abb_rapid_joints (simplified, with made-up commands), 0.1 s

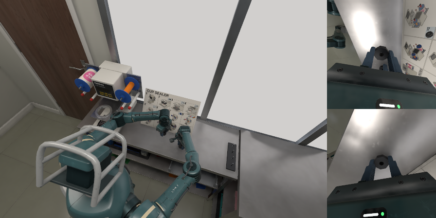R joints 86 6 -108 52 -81 73 -120, 576 -52 -4, 0 0 -100, 26 97 0, 34. L joints 72 18 -67 76 69 -102 -37, 534 84 81, 0 0 -100, 100 2 0, 34. Torso joints 341. Base. Camera 51 -303 1077, 50 41 -76, 66 -75 3
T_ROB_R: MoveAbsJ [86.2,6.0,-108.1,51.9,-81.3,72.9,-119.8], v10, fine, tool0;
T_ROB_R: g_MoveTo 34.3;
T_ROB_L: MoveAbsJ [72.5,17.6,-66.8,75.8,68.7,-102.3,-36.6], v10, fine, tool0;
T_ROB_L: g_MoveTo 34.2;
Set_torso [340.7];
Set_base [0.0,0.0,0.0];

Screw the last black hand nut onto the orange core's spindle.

T_ROB_R: g_MoveTo 0.0;
T_ROB_L: g_MoveTo 0.5;
Set_base [-0.2,0.1,0.0];
